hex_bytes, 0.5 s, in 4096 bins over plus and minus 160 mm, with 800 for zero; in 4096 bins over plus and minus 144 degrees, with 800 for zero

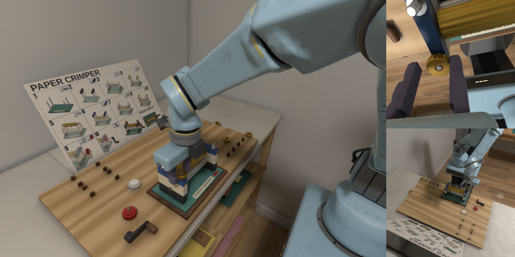R -12 343 374, 0 100 0, 62 0 79, 37. Camera 1277, 1 52 85, 100 -2 0

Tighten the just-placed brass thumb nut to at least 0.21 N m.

86F8208007FD8046387C6
